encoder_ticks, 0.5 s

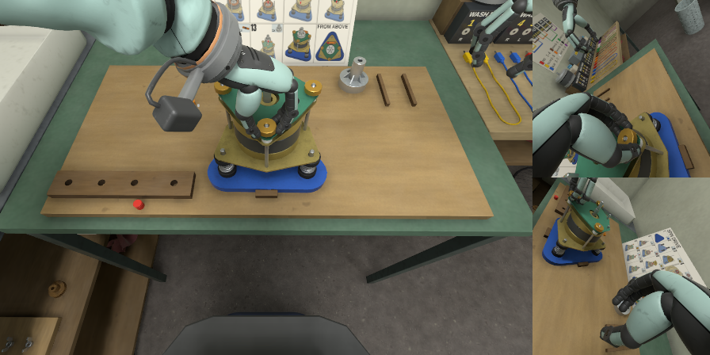R joints 112 102 -84 108 146 -72 -7, 495 -303 1024, 0 1 -100, 59 81 1, 29, tips 12 18 105, 20 60 105, 6 60 105. L joints 120 61 -81 124 110 -58 44, 420 -1 986, 0 1 -100, -41 91 1, 18, tips 14 -24 105, 20 -53 105, 4 -55 105. Torso joints 148. Base. Head 0 46. Camera 202 0 1239, 49 0 -87, 0 -100 0
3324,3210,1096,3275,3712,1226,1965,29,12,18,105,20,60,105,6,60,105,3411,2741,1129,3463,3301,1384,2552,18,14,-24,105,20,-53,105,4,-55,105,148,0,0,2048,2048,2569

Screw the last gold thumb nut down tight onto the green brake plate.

3324,3209,1095,3274,3712,1226,1965,29,12,18,105,20,60,105,5,60,105,3250,2597,1294,3185,3815,1036,1740,3,14,-34,102,20,-50,104,4,-50,103,148,0,0,2048,2048,2569
